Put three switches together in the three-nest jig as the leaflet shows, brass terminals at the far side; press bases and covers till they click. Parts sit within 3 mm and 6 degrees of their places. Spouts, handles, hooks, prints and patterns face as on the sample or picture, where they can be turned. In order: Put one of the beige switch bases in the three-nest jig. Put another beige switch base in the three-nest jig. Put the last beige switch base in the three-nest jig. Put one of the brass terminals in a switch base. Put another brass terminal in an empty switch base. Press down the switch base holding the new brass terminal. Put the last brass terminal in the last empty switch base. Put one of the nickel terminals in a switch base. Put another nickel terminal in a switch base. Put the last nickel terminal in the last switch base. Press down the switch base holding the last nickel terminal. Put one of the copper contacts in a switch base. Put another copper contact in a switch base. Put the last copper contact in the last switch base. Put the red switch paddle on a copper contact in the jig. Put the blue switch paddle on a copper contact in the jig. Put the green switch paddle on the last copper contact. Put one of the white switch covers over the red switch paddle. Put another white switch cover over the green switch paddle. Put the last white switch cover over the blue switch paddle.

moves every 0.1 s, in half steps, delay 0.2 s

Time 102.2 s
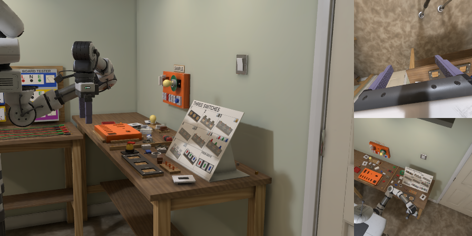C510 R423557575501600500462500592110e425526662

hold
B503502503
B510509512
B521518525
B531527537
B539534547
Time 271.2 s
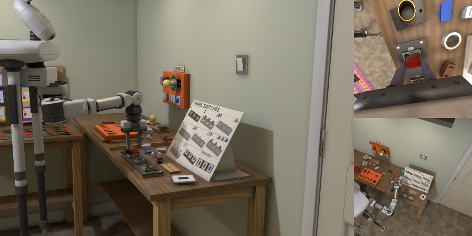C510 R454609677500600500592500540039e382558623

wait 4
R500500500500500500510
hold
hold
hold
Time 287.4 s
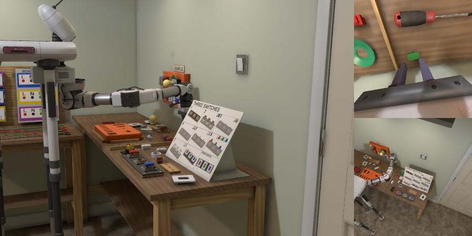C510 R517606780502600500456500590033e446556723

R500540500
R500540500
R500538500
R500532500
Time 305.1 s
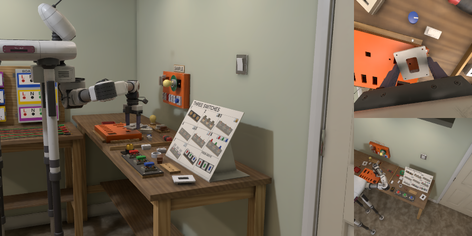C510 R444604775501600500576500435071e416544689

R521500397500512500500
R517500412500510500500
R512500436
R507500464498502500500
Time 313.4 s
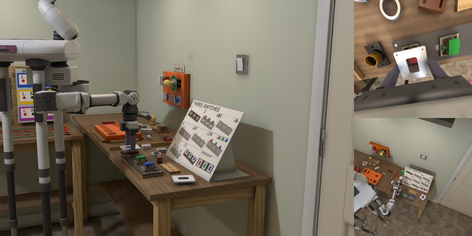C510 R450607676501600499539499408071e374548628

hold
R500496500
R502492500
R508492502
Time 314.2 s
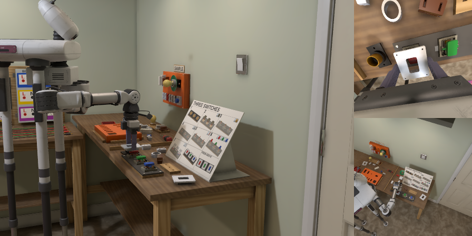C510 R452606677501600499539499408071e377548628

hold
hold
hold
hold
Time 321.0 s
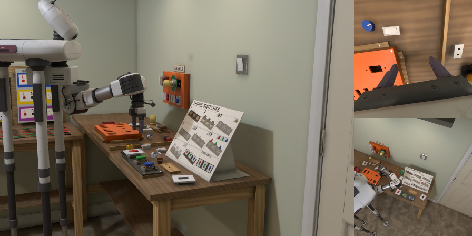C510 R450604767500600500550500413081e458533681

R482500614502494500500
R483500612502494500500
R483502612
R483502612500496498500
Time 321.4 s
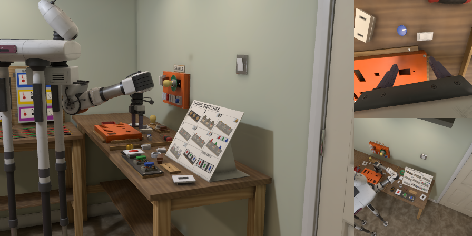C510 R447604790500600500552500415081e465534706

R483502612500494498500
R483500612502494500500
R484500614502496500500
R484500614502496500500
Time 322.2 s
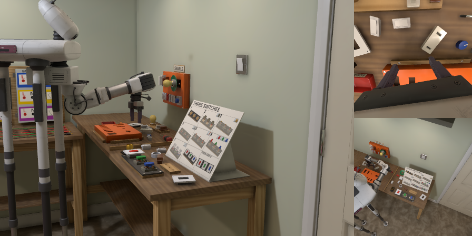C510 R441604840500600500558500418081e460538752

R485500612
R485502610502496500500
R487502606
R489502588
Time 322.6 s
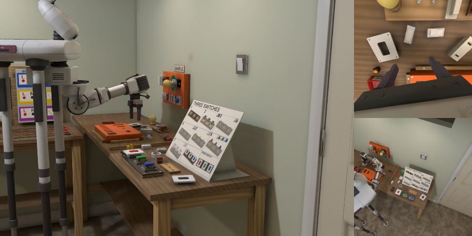C510 R438604863500600501560501420081e449543773

R492502564500498498500
R497504536
R499502516
hold
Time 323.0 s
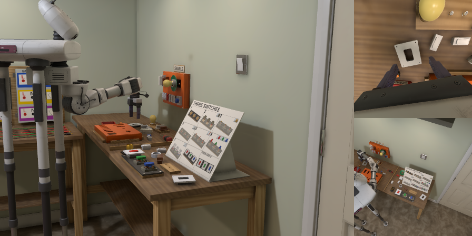C510 R436605876500600500561500421081e436547786

hold
hold
hold
hold
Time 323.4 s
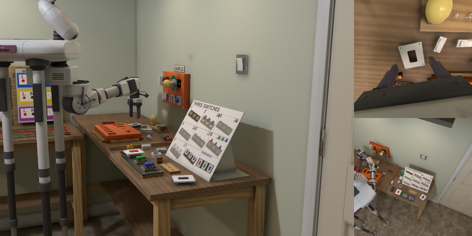C510 R436605877500600501561500421081e436547787

hold
R500518502500502500500
R500538502
R500556502500502500500
R500558502
R500546500502502500500
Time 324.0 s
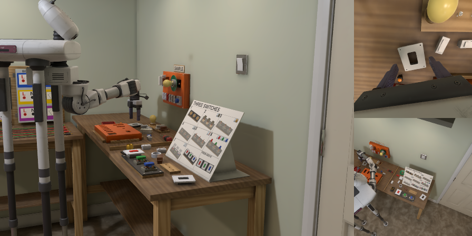C510 R436613878500600501560500420081e436550787

R500532500
hold
R500506500
hold
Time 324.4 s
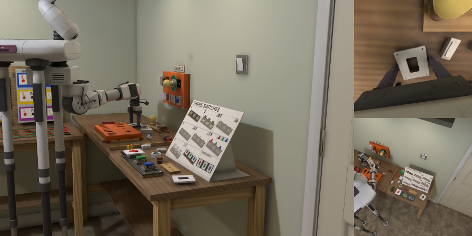C510 R436618878500600502559501419081e437554787

hold
hold
R500498500500500500481
hold
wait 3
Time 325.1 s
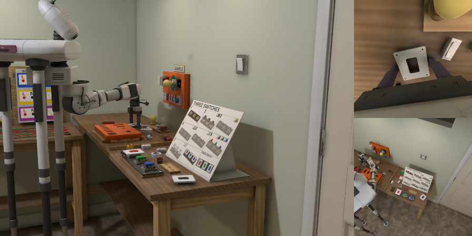C510 R436618878500600502559501419081e437554787

hold
R500490500
R500468498
R502446484
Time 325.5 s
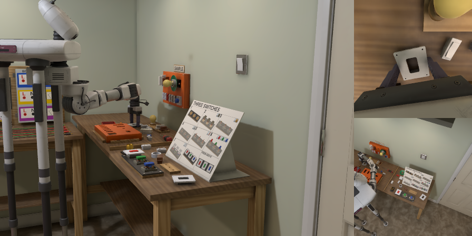C510 R436618878500600502559501419071e437553787

R507430456500502500500
R512440426
R515462402498502502500
R515486388498502502500
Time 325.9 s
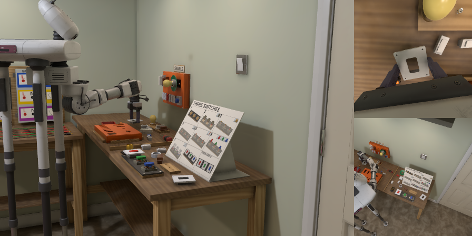C510 R437607872501600502559501419071e444545779

R518496382498504502500
R518498382
R518498382498504500500
R516500382
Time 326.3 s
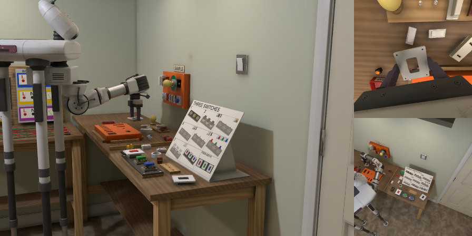C510 R440604846500600502557501418071e458539758

R516500382500504502500
R518500382e530492387
R518500384500504502500e522492387
R518498384498504500500e514490386
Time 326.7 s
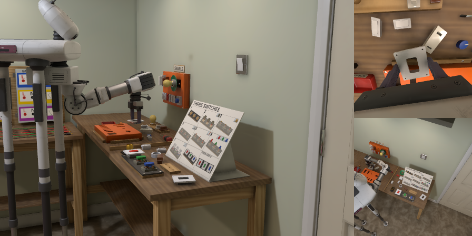C510 R442604825500600501555501417071e465535735

R518498384498504500500
R518500382
R518500382500504500500
R518500384500504500500
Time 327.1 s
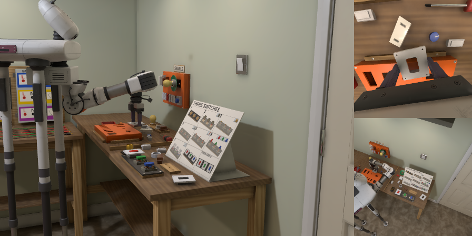C510 R445604802501600501553501415071e466533711

R516500384498504500500
R516500384498504502500
R518498384500504502500
R518498384500504500500e444512376
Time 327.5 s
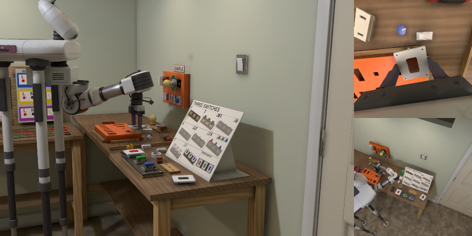C510 R448604778501600501551500414071e460532686

R518500384498504500500
R518500384498504500500
R518500384500504500500
R516500384500504500500
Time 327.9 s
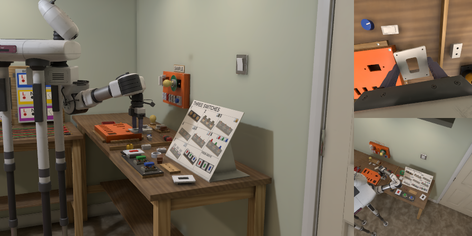C510 R452604754500600501548500412071e446535661

R516500384498504500500
R518500384498504500500
R518500384500504500500
R518500384500504500500
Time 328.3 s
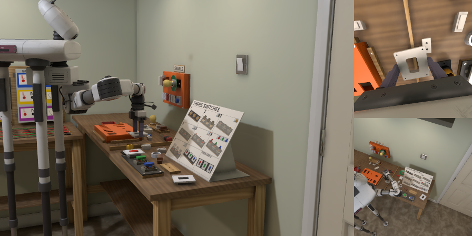C510 R454604730501600500546500411071e425538642

R516500384498504500500e397524451
R516500384498504500500
R518500384
R518500384500502500500
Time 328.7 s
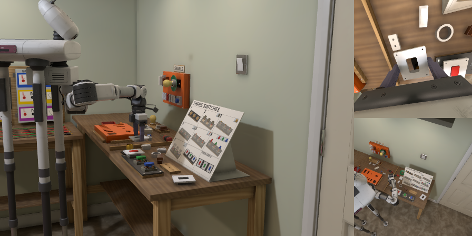C510 R457604706501600500543500410071e403543632

R518502384500504500500
R516502384
R516500384498502500500
R517502388498502500500
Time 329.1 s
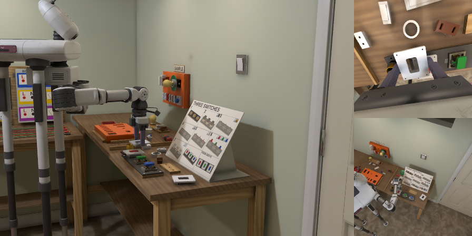C510 R461604679500600501541500409071e386546628

R517504392
R513506408498502500500
R508508434
R505508464
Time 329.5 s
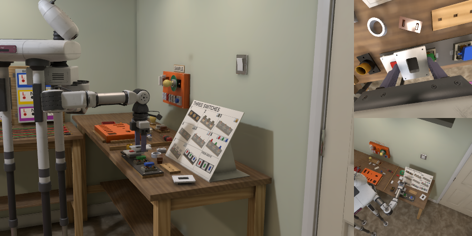C510 R463605660500600500540500408071e378548628

R502506486
hold
R500500500
hold
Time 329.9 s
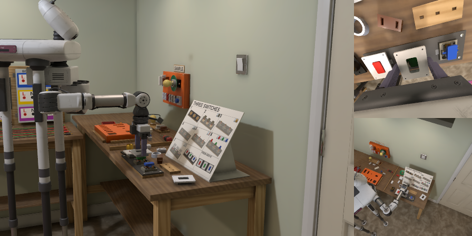C510 R464606653500600499540499408071e378549628

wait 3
R500502500502500500500
R502506498506502502500
R502508496510502502500
R502510496510500504500
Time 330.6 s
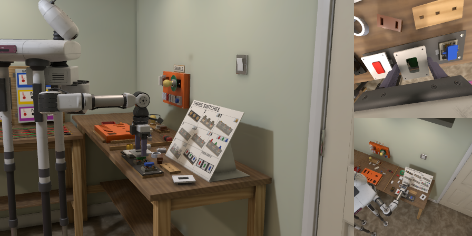C510 R464606653500600501539501408071e378549628

R500510498510500504500
R502510498
R500512500
R500508502
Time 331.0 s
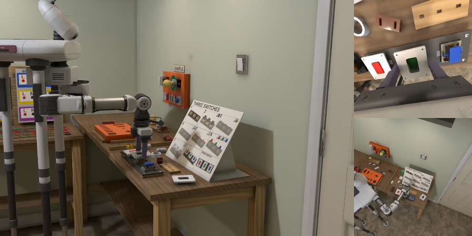C510 R465609652498600507539508408071e378552627

R498504504
R498500504494500498500
R500502504486500494500
R500500502486500494500
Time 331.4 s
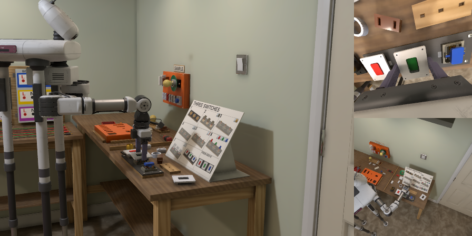C510 R464610653498600506539506408071e378552627

R500500500
R500504500
R500508500500500500500
R500510500
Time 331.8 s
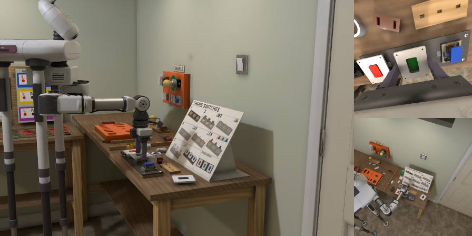C510 R464610653501600500539500408071e377551627

R500508500
R500506500
hold
hold
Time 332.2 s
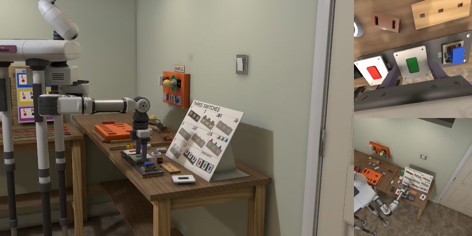C510 R464612653501600500539499408071e378552627

R500500500
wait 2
R500508500
R500516500
R500522500
R500532500
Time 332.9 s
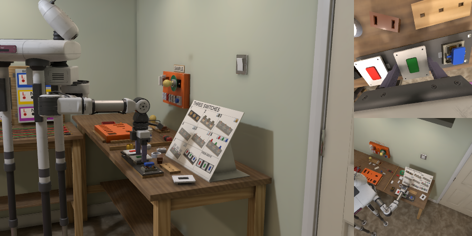C510 R464612653501600499539499408071e378552627

R500532500
R500528500
R500516500e502514500
R500504500
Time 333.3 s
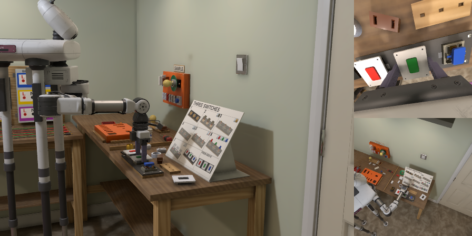C510 R464612653502600499539499408071e378552627

R500502500
hold
hold
hold
hold
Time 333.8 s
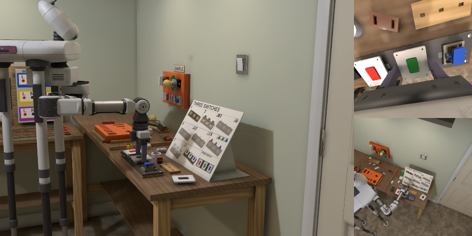C510 R464612653501600500539499408071e377553627

R500502500500500500510
hold
hold
hold
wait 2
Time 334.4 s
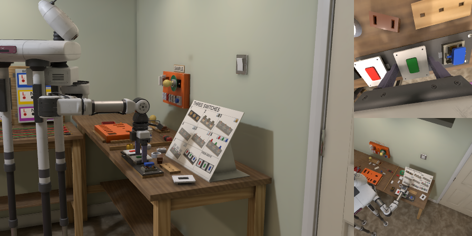C510 R464613653501600500539499408081e377553627

R502490498
R504472496
R517460483500502500500
R537460459500506500500
R558472438500510502500
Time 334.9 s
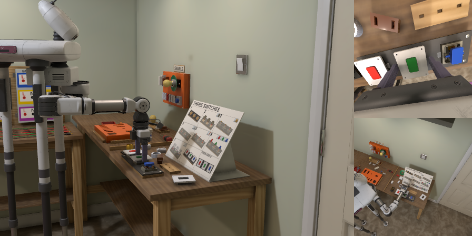C510 R466608651501600500539499408081e378551627

R568488426500512502500
R572498424500514500500
R572502422498514498500
R574502422498514500500
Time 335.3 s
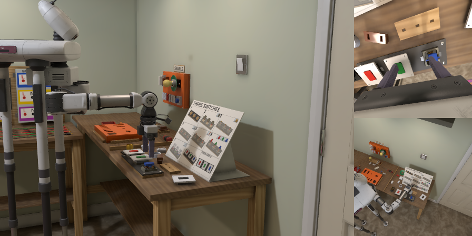C510 R477604639500600500532500405081e389549628

R575502420498516500500
R575504420498516500500
R573504420498514498500
R570502424498512498500
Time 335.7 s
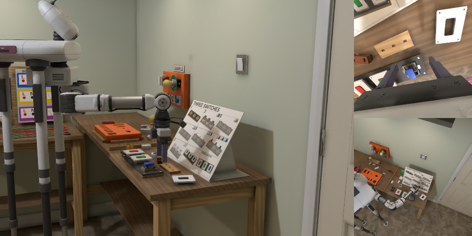C510 R493604621500600500521500402081e404550631

R568504428498510500500
R558504442498508500500
R541504457
R523502473
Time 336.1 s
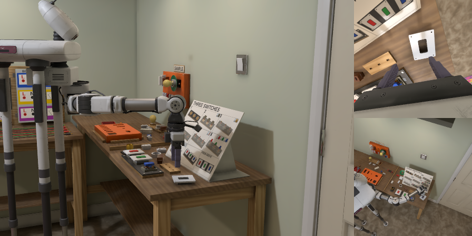C510 R505604608500600500514500401081e422552638

hold
hold
R500502500
hold
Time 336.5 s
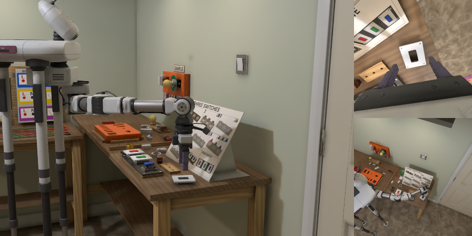C510 R509604603501600499513499401081e427553641

hold
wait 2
R502518500
R502538498
R502556498500498500500
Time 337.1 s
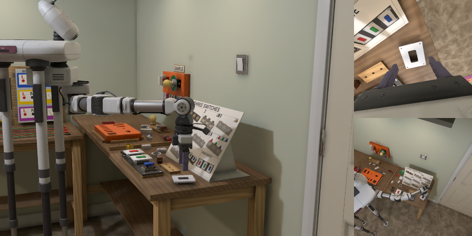C510 R509605603501600499513499401081e427553640

R500556498
R500546500
R500532500
R500516500
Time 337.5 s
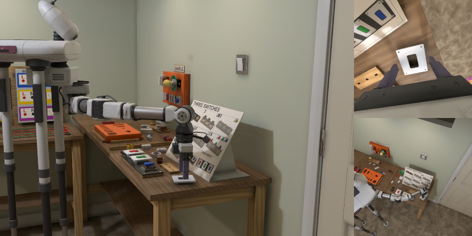C510 R510615603501600499514499401081e427558640

hold
hold
hold
hold
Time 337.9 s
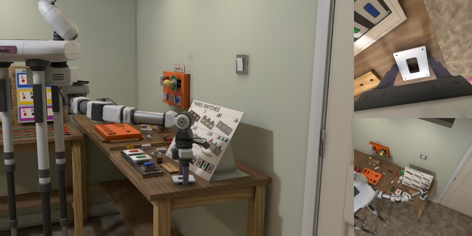C510 R510618603501600499514499401081e427559640

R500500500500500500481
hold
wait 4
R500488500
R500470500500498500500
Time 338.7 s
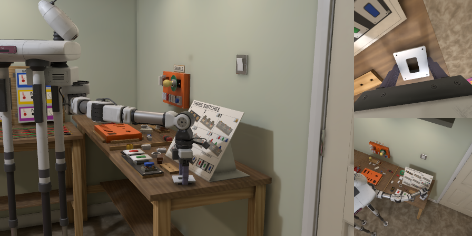C510 R510618603501600499514499401071e427559640

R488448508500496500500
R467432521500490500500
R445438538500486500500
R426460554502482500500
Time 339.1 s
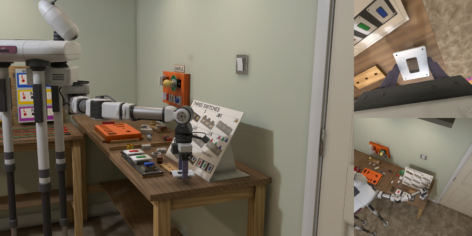C510 R507609605501600498517498401071e422554638

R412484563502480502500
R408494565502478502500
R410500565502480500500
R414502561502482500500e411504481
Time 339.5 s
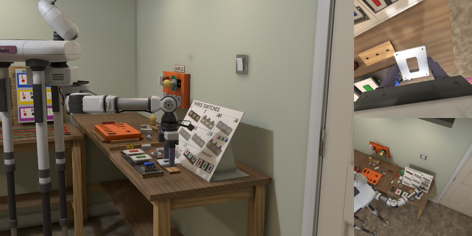C510 R491604617501600498530498405071e401550630

R428504552502488502500
R449508536502492502500
R471508521
R488504510
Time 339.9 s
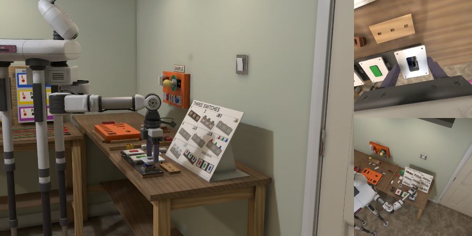C510 R476605627501600499539498408071e386550628

hold
hold
hold
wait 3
R500502498502500500500
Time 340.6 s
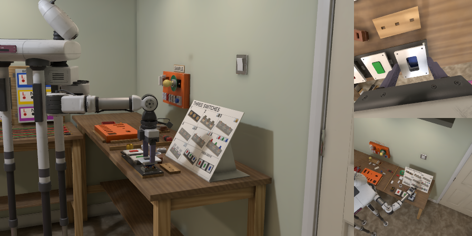C510 R475606628500600499540499408071e384551628

R502504498506500502500
R502504496510500504500
R502502496512500504500
R500504496510500504500
R500508500
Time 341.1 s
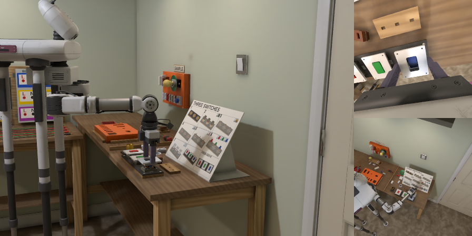C510 R475606628499600504540504408071e386552627

R500510500
R500506504
R498502504496500498500
R498500504488500494500
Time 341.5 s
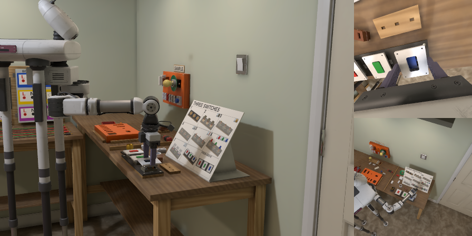C510 R475608628497600507539508408071e387553627

R498502502484500494500
R500502502490500496500
R500504500
R500506500
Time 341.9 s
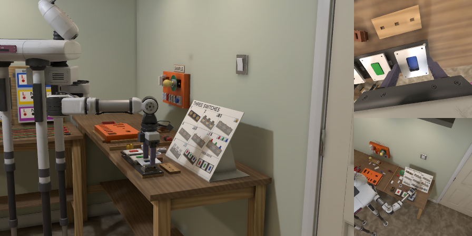C510 R475608629500600500540499408071e384552627

R500508500
R500508500
R500508500
hold
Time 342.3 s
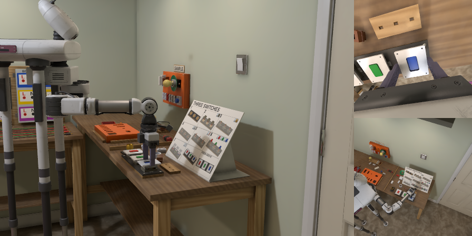C510 R475609628501600499540499408071e384552627

hold
hold
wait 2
R500508500
R500518500
